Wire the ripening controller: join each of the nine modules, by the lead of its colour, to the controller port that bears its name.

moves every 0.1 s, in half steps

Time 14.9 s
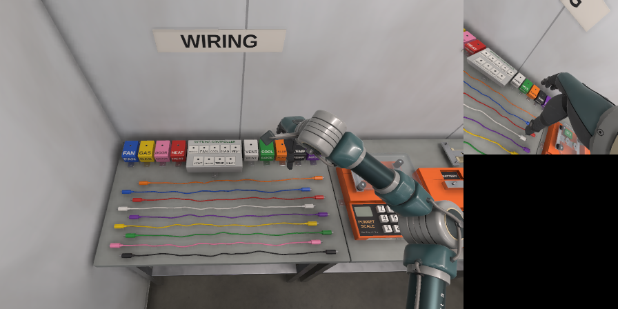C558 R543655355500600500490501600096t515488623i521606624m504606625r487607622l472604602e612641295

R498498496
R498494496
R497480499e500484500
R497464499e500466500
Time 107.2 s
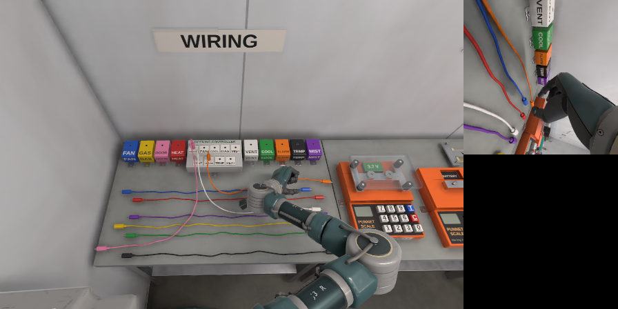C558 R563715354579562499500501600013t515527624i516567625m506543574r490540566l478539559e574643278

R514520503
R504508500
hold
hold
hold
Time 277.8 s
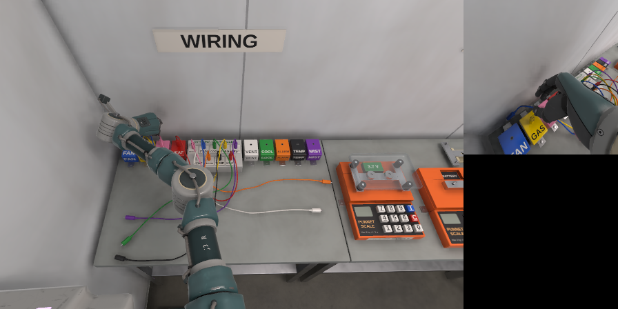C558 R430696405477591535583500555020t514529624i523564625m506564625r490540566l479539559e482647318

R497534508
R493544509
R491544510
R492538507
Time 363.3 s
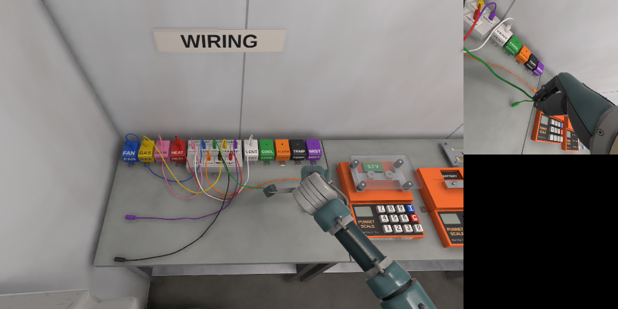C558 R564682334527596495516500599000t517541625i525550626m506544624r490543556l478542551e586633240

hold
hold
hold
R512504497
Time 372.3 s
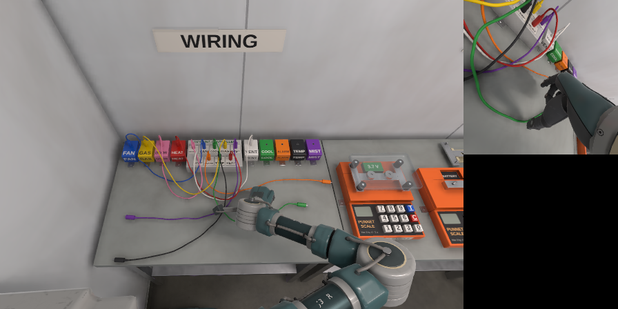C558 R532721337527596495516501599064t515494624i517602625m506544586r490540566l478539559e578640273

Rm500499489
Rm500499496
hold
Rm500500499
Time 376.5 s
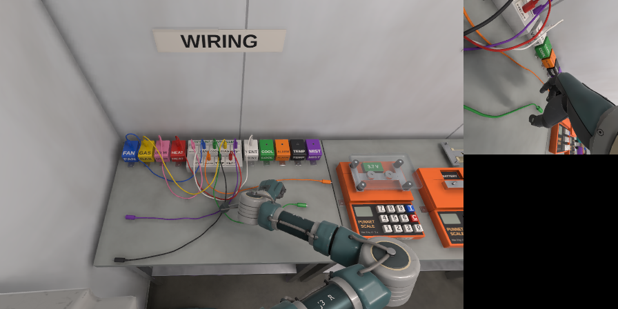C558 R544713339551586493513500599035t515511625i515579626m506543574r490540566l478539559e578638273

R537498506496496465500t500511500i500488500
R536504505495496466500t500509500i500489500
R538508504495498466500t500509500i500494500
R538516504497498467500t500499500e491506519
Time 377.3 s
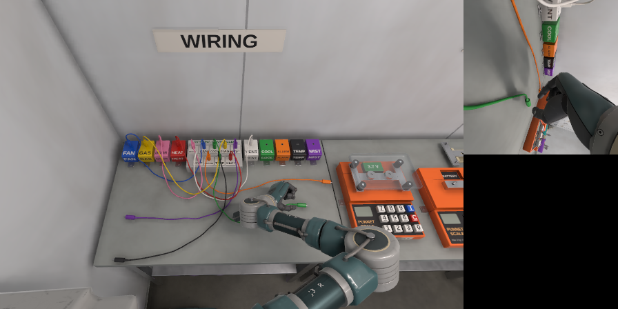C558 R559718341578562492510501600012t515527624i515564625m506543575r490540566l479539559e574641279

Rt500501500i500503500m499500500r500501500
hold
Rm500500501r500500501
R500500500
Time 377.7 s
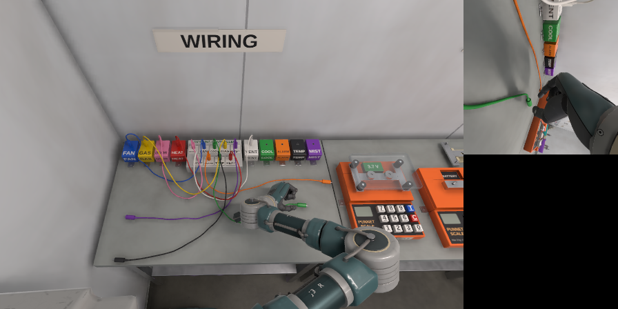C558 R559719341578562492510501600012t515528624i516566625m506543574r490540566l479539559e574641279

R514508503
R530518505500498500500
R538528504
R533532502
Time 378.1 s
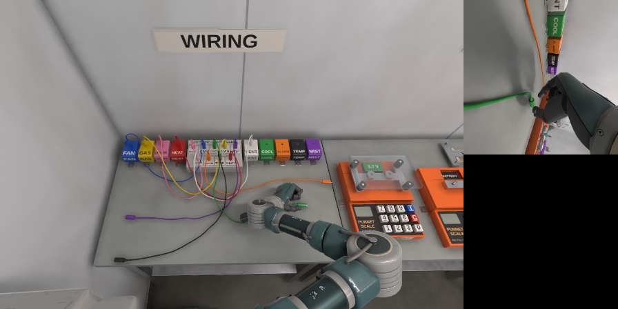C558 R566723342578562492509501600012t515528624i516566625m506543575r490540566l479539559e575642277

R522530500
R510522498
R503514497
hold
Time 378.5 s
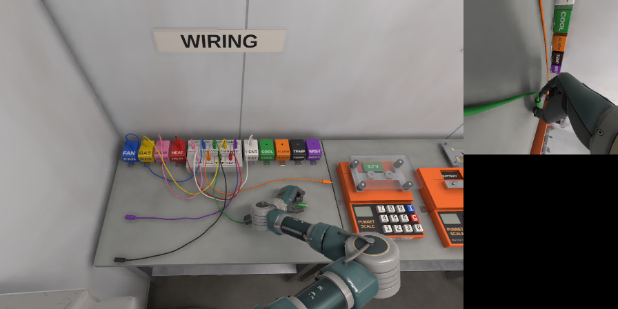C558 R568727342578562493509500600012t514528624i515566625m506543575r490540566l479539559e575644277

R501504497
hold
Rt501502501i500499501
R501500497t501504501i500497501
R500498496t501505500i500496500
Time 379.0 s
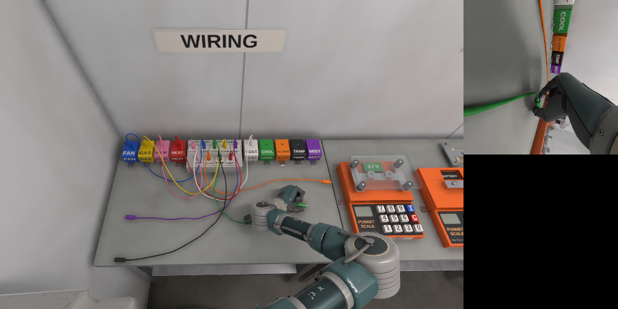C558 R568727342578562493509500600009t514529625i515565626m506543575r490540566l479539559e575644277

Rt501507500i501494500
Rt501506500i501493500
Rt501505500i501493500
Rt501502499i501495499
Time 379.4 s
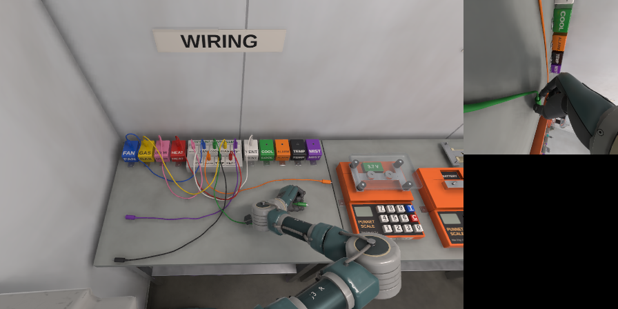C558 R568727342578562493509500600003t515534625i515561627m506543575r490540566l479539559e575644277

Rt502513495i503485494m500500498r500500499l500500499
Rt503526489i505474488m500500497r500500497l500500498
Rt504534484i507467483m500500497l500500497
Rm500500497r500500497
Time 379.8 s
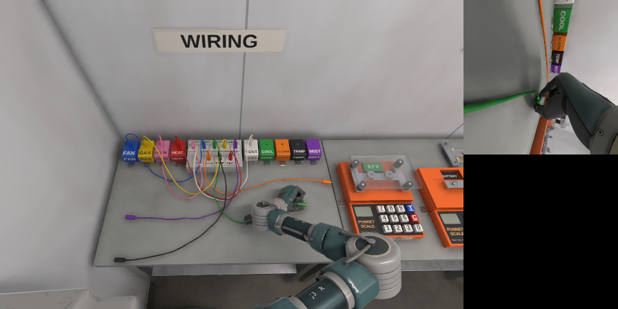C558 R568727342578562493509500600000t515536624i516559626m506544572r490540563l479539557e575644277

Rm500500497r500500497l501501497
Rm500500497r500500497
R497496499m500500497r500500497l501501498
R496476502i507467483m500500497r500500497l500500498
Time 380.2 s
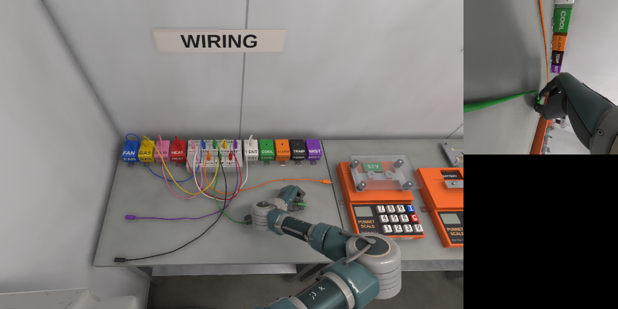C558 R568726342578562493509501600000t515536624i516559626m506544568r490540560l479540554e575644276

R495454504t504529486i506470485m500500497l500500498
R491436515501500513500t502521492i504478491m500500497r500501497l500500498e513472479
R487432527502500525500t502515495i503484494m500500497l500501498e517462473
R484438539503500533500m500500497
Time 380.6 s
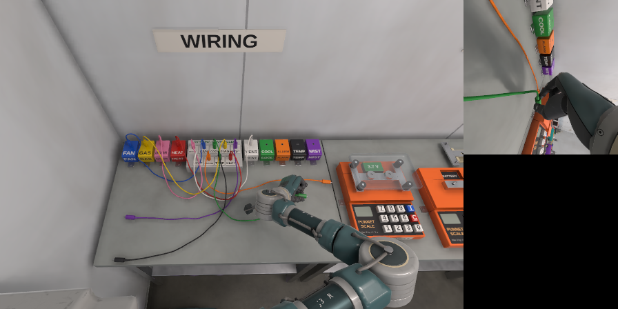C558 R566714346570571493509501600001t515535624i516559626m506544564r490541557l479541551e578638273

R481450544504500537500m500501498r499501499l500501499
R481458549505502539500l500501500
R479464550505502539500
R477468550503500540500r500502499
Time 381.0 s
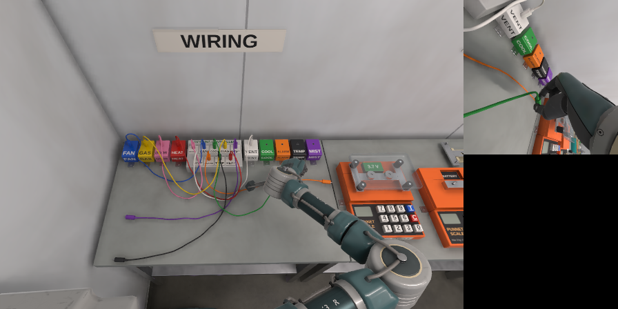C558 R561707357548588495510500600002t515535624i516559626m506545563r490542556l478542551e579635270

R478470552503500540500
R478474552505500539500
R476476553505500539500
R476478553505500539500
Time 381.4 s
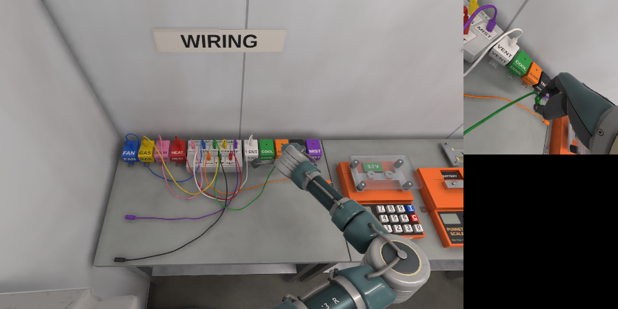C558 R556702369521598498510500600002t515535624i516559626m506545563r490543556l478542551e578633273

R477480555505502539500
R478484552503502540500e487498527
R478484552503500540500e484498530
R478486552505500539500
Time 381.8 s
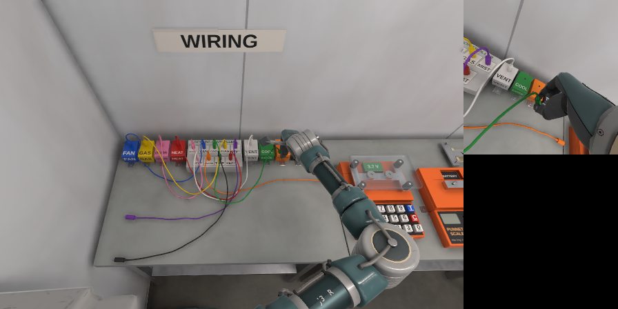C558 R551699381492600500510501599002t515535624i516559626m506545563r490543556l478542551e575633278

R477490550505500539500
R478494548506502541500
R480496547506502541500
R483502544505500539500t502518494i502482494
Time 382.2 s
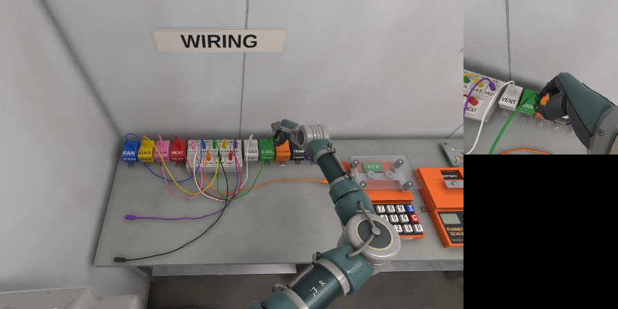C558 R546698392464593504511500599002t515535624i516559626m506545563r490543556l478542551e571637284

R484508539503500540500t502516494i502484494
R485520537503502540500
R487528531504502537500
R491532521504500524500
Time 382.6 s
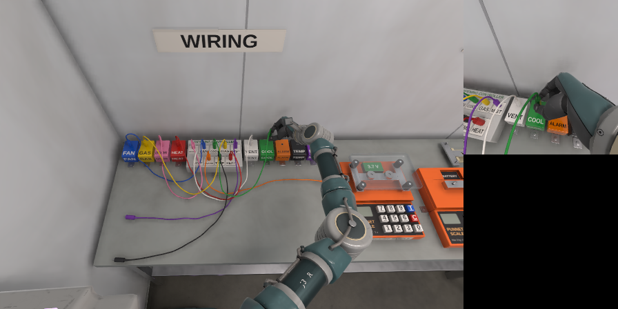C558 R543702400441580507512500599002t515535624i516559626m506545563r490543556l478542551e564647291

R494528511502500510500t502518494i503483494
R495516504t503516494i503484494
hold
Rt502516495
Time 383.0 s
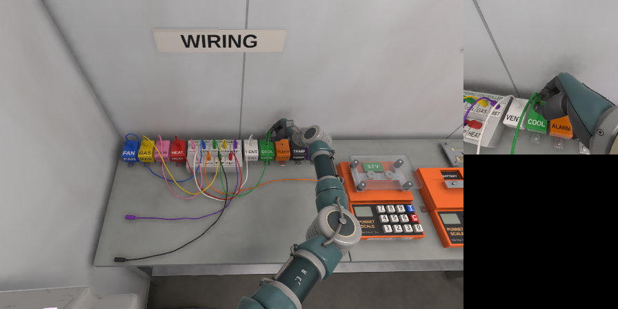C558 R543705402439579507512500599002t516535624i516559626m506545563r490543556l478542551e561651294

hold
hold
hold
R497496497
R496494495
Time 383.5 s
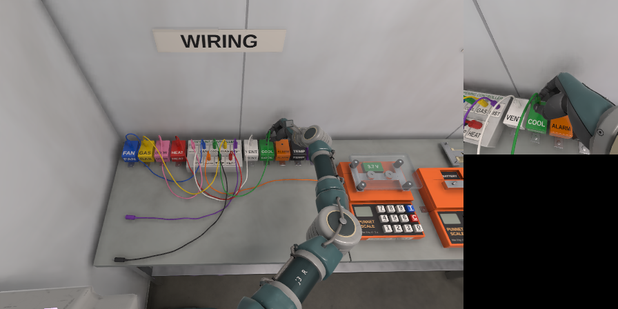C558 R543705402439579507512500599002t515535624i516559626m506545563r490543556l478542551e561651294

hold
hold
hold
R498508496
R498516496
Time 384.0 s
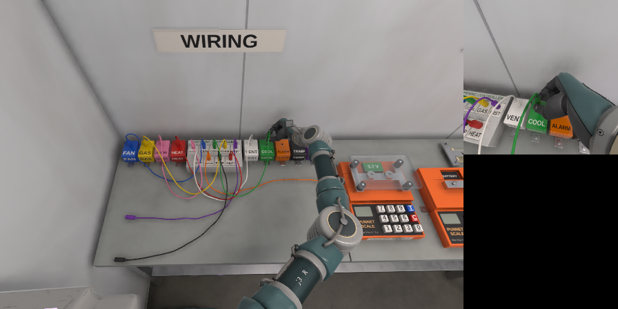C558 R543706401439579507512500599002t515535624i516559626m506545563r490543556l478542551e561652294

R498520496
R498516496
R498512496
R498510496
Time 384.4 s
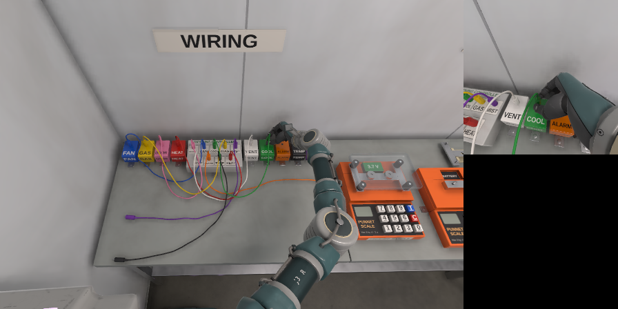C558 R543710401439579507512500599002t515535624i516559626m506545563r490543556l478542551e560654294

R497508497
R497508497
R498504496
R498502496500500500500
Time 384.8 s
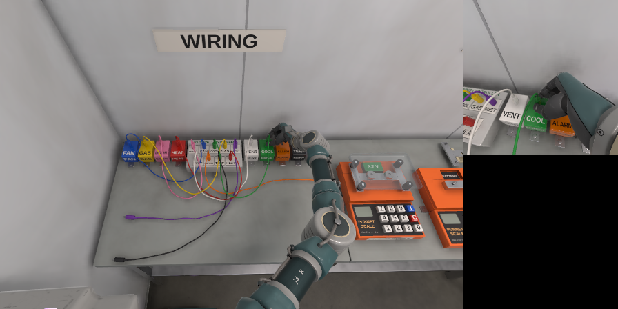C558 R543711401439579507512500599002t515535624i516559626m506545563r490543556l478542551e559655295

Rt502518494i502483494
Rt503522492i503480492
R496500495t504525490i504477490
Rt503524490i504476490
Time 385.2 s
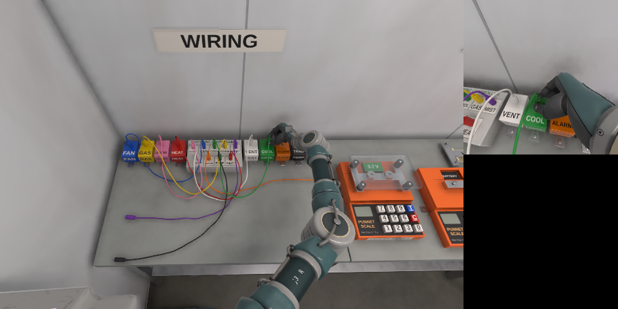C558 R543711401439579507512500599001t516536624i516559626m506545563r490543556l478542551e559655295

Rt504527488i505473487
R496504495t504530486i506470485
R496506495t504532484i505467483
R496508495
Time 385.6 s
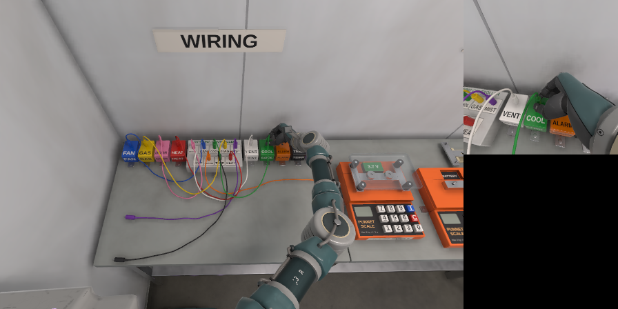C558 R543712401439579507512500599001t516536624i516559626m506545563r490543556l478542551e559655295

R498508494
R496508495i506467483
hold
hold
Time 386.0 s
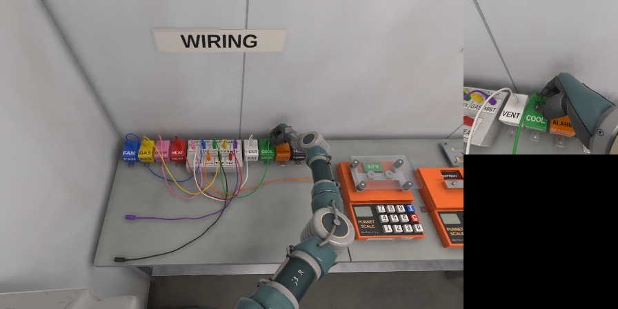C558 R543712401439579508512500599001t516536624i516559626m506545563r490543556l478542551e559656295

hold
R495510493
R495514493
R497518493
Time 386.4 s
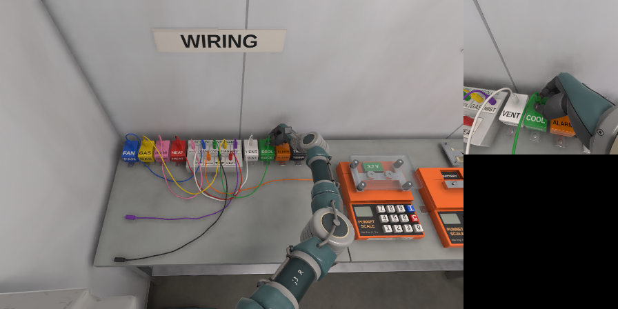C558 R543712401439579508512500599001t516536624i516559626m507545563r490543556l478542551e559656295

R497520493
R496522491
R494524492
R494524492
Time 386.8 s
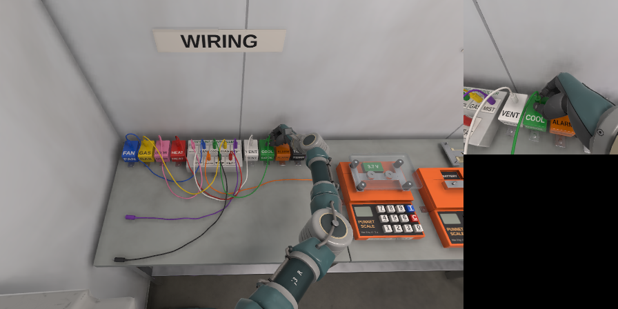C558 R543713401439578509512499599000t517537624i516559626m507545563r490543556l478542551e558657295

hold
hold
R495524489
R495526487e498504501
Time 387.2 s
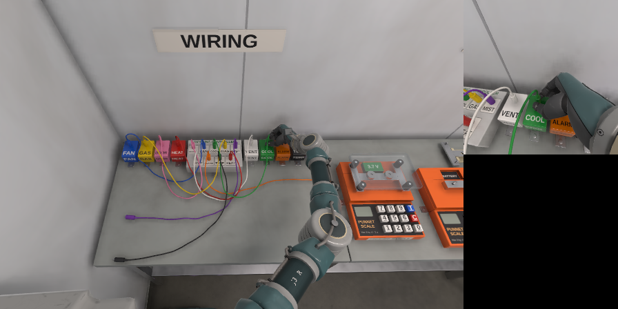C558 R543713401439578509512499599000t519537624i516560626m507545563r490543556l478542551e558657295

R495530487
R494524490
hold
hold
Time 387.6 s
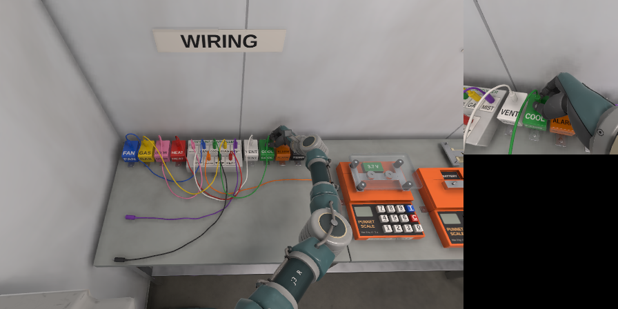C558 R543714401439578509512498599000t519538623i515560626m507545563r490543556l478542551e558657295

hold
R494514490
R493508492
R492500497
R493494499
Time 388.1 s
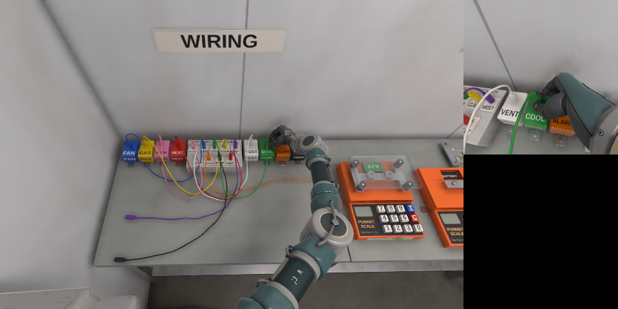C558 R543714401439579508512499599000t519537623i515560626m507545563r490543556l478542551e559656295

R493494499
R495494498
Rt501528487i506469485
Rt500521492i504476490l500500499
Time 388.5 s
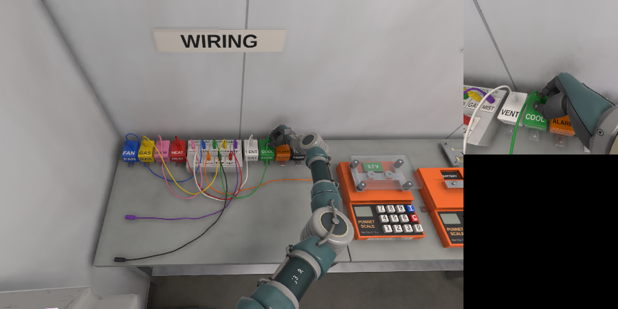C558 R543714401439579507512500599000t518537624i515560626m507545563r490543556l478542551e559656295

Rt500513495i503484494m500500499
Rt500506498i500493498
Rt501500500i496500500m500500501l500500501
Rt502500500i499501500m500500501
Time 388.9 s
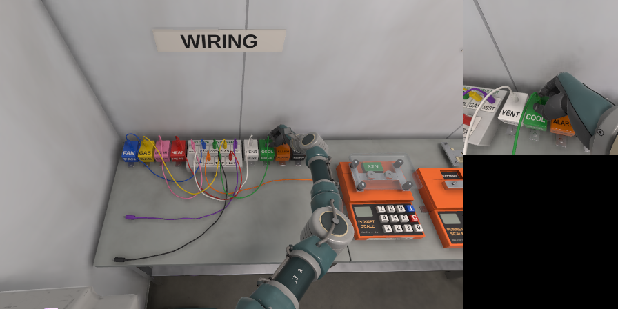C558 R543714401439579507512500599003t516535624i517561626m507545562r490543555l478542550e559655295

Rt502499500i499501500
R497498497t501499499i498502499
Rt500496499i498504499r500500501
Rt499493500i499505499m500499505r500499502l501498503
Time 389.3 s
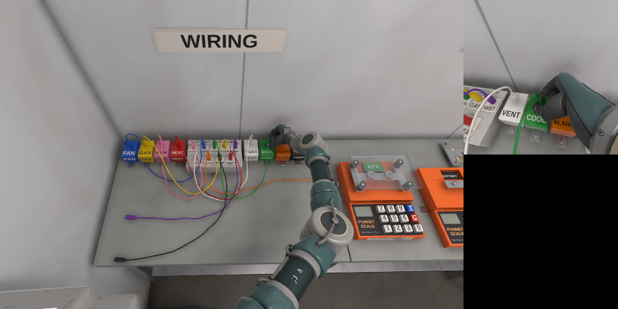C558 R542714401439579507512500599006t518533624i515564626m507545563r490543556l478542551e558655295

Rt498494501i500503500m500499504r500498506l501497504
Rt498497501m500499507r500499504l500499504
Rm500500504r500499506l500500503
Rm500501504r500499505l501500502
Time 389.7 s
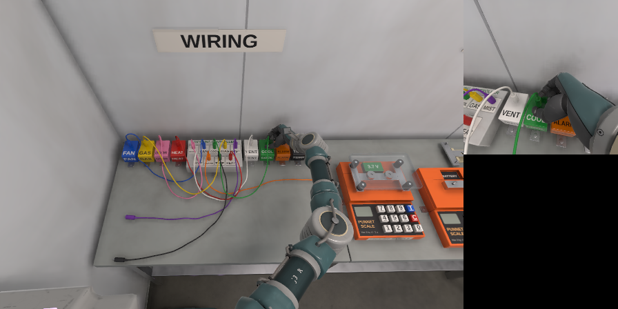C558 R542714401439579507512500599013t516527625i515567626m507543570r490541562l478540556e558656295

Rm500500502r500498503l501500502
Rm500500502r500500502
R498496496m499500502r500500501l500500502
R508484494m499500502
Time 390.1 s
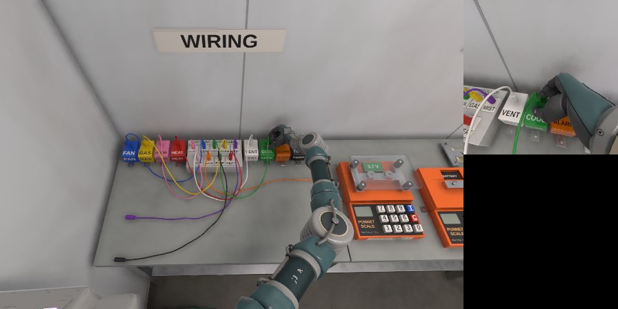C558 R543713401439579507512500599013t516527625i515567626m506544573r490540566l478539558e559655295

R523466493m500500502
R534446493499500492500
R535434490499500481500
R529438486498500473500
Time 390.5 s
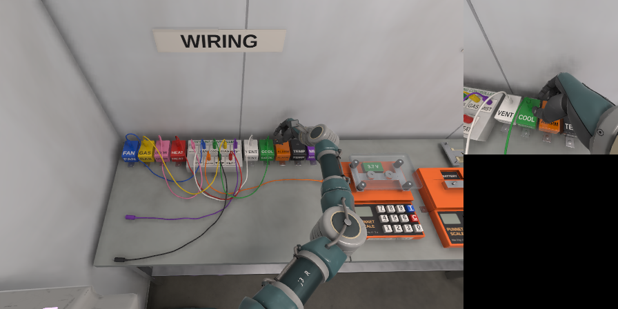C558 R550703400446584506512500599013t516527625i515567626m507544574r490540566l478539559e563650293

R524450484496500465500e523442488
R518464482495500461500
R517472478496500458500
R515480474496500458500
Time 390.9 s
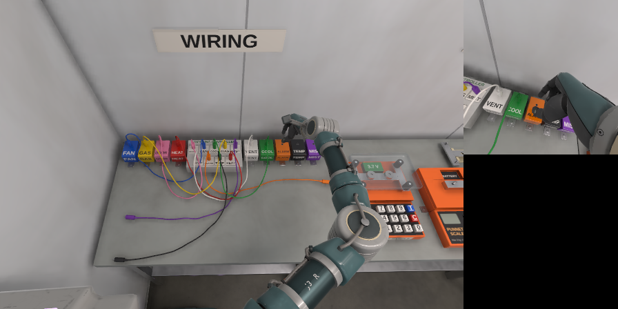C558 R555697397468595503512500599013t516527625i515567626m507544574r490540566l478539559e568638289

R516484472497500460500
R518492469495500461500
R519496468495500461500
R519500466496500458500
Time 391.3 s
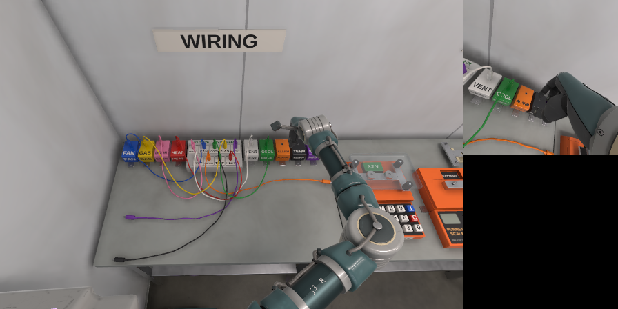C558 R561696390499600500512500599013t516527625i515567626m507544574r490540566l478539559e571632286

R519504466496500458500
R521508466494500459500
R522512463495500461500
R522514463495500461500e504496494
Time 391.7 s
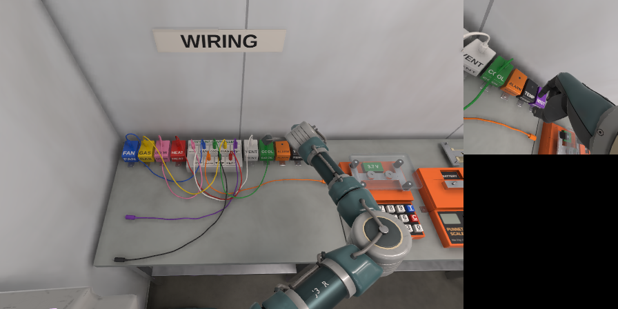C558 R567698382528596496512500599013t516527625i515567626m507544574r490540566l478539559e572630283

R522516463497500460500e501492497
R522520463496500458500
R522526463494500459500
R524530464495500461500
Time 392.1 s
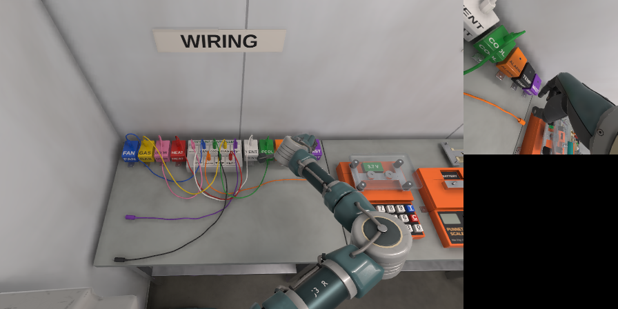C558 R573702375554584493512500599013t516527625i515567626m507544574r490540566l478539559e573630282

R524534464495500461500
R526538463495500461500
R527544465495500461500
R532548467496500469500
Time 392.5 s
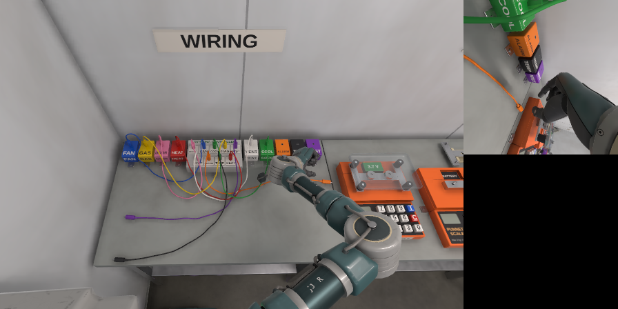C558 R579710368575565490512501599013t516527625i515567626m507544574r490540566l478539559e572633284

R534550473499500481500
R530542479499500492500
R523532488
R513516495
